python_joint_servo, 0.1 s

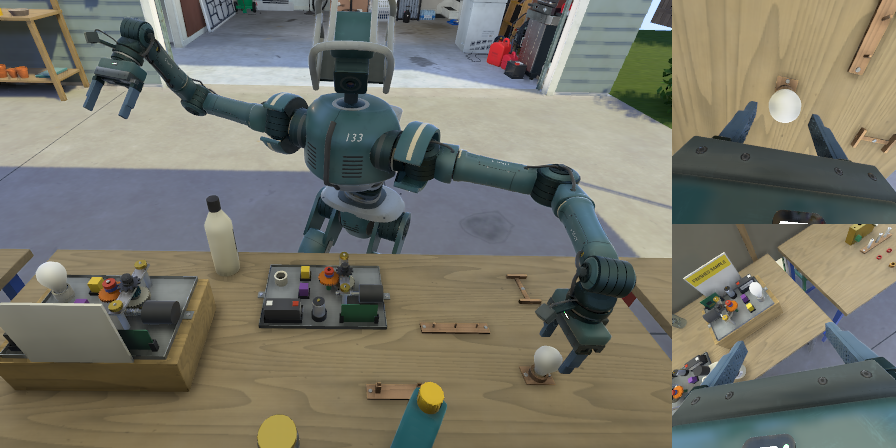R joints 107 85 -56 100 -88 94 -169, 426 -467 408, 72 7 -69, 10 -100 0, 110. L joints 74 97 -73 81 -87 91 -76, 321 634 103, 1 -1 -100, -87 -49 0, 73. Torso joints 320. Base. Camera 917 448 743, -69 -38 -61, -49 87 2
right.servo_j([1.876, 1.476, -0.986, 1.738, -1.533, 1.638, -2.953])
right.gripper.move(0.110)
left.servo_j([1.290, 1.689, -1.281, 1.420, -1.525, 1.581, -1.322])
left.gripper.move(0.073)
torso.move(0.320)
base.move(0.000, 0.000, 0.000)

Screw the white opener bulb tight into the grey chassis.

left.servo_j([1.248, 1.693, -1.328, 1.428, -1.506, 1.492, -1.321])
